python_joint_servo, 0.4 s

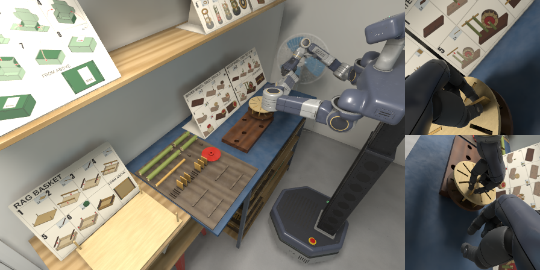R joints 63 69 -58 81 96 -98 -58, 475 -305 208, 0 1 -100, 27 96 1, 6, tips 15 32 124, 16 62 125, 6 44 74, -10 40 66, -22 39 59. L joints -3 85 -95 79 47 -69 74, 517 -135 139, 5 -1 -100, -95 31 -6, 0, tips 15 -39 124, 16 -56 125, 7 -44 69, -10 -41 61, -21 -40 55. Torso joints 629. Base. Camera 80 1133 990, 46 -58 -67, -80 -60 -2
right.servo_j([1.094, 1.196, -1.018, 1.416, 1.674, -1.709, -1.019])
right.gripper.move(0.006)
right.move_thumb(0.015, 0.032, 0.124)
right.move_index(0.016, 0.062, 0.125)
right.move_middle(0.006, 0.044, 0.074)
right.move_ring(-0.010, 0.040, 0.066)
right.move_little(-0.022, 0.039, 0.059)
left.servo_j([-0.045, 1.475, -1.665, 1.384, 0.816, -1.207, 1.289])
left.gripper.move(0.000)
left.move_thumb(0.015, -0.039, 0.124)
left.move_index(0.016, -0.056, 0.125)
left.move_middle(0.007, -0.044, 0.069)
left.move_ring(-0.010, -0.041, 0.061)
left.move_little(-0.021, -0.040, 0.055)
torso.move(0.629)
base.move(0.000, 0.000, 0.000)

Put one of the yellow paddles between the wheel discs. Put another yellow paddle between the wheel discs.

right.move_index(0.015, 0.061, 0.125)
right.move_ring(-0.010, 0.040, 0.065)
right.move_little(-0.021, 0.039, 0.058)
left.servo_j([-0.041, 1.500, -1.638, 1.394, 0.840, -1.233, 1.270])
left.move_thumb(0.016, -0.035, 0.124)
left.move_index(0.016, -0.060, 0.126)
